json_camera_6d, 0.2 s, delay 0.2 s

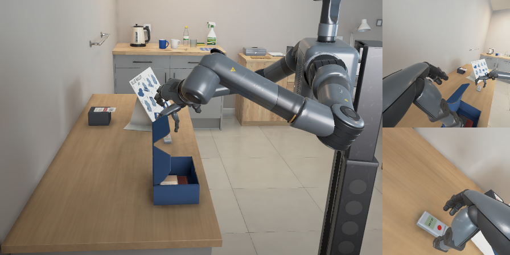R -116 10 1930, -4 94 33, -99 1 -13, 64, tips 17 7 124, 27 87 125, 6 87 125, -16 87 121. L -25 -76 1134, 17 41 90, 84 42 -35, 87, tips 17 5 124, 28 -98 125, 6 -99 125, -17 -99 121. Base. Camera 1519, 3 -94 -34
{"right": {"position": [-0.116, 0.010, 1.930], "rotation": [0.128, 0.332, -0.935, -0.991, 0.006, -0.133], "gripper": 0.064, "thumb": [0.017, 0.007, 0.124], "index": [0.027, 0.087, 0.125], "middle": [0.006, 0.087, 0.125], "ring": [-0.016, 0.087, 0.121]}, "left": {"position": [-0.025, -0.076, 1.134], "rotation": [0.524, -0.807, 0.273, 0.835, 0.424, -0.350], "gripper": 0.087, "thumb": [0.017, 0.005, 0.124], "index": [0.028, -0.098, 0.125], "middle": [0.006, -0.099, 0.125], "ring": [-0.017, -0.099, 0.121]}, "base": [0.000, 0.000, 0.000]}

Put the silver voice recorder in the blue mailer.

{"right": {"position": [-0.123, 0.042, 1.952], "rotation": [0.145, 0.332, -0.932, -0.989, 0.013, -0.149], "gripper": 0.064, "thumb": [0.017, 0.007, 0.124], "index": [0.027, 0.087, 0.125], "middle": [0.006, 0.087, 0.125], "ring": [-0.017, 0.087, 0.121]}, "left": {"position": [-0.026, -0.075, 1.134], "rotation": [0.524, -0.807, 0.273, 0.835, 0.424, -0.350], "gripper": 0.086, "thumb": [0.017, 0.005, 0.124], "index": [0.028, -0.098, 0.125], "middle": [0.006, -0.098, 0.125], "ring": [-0.017, -0.099, 0.121]}, "base": [0.000, 0.000, 0.000]}
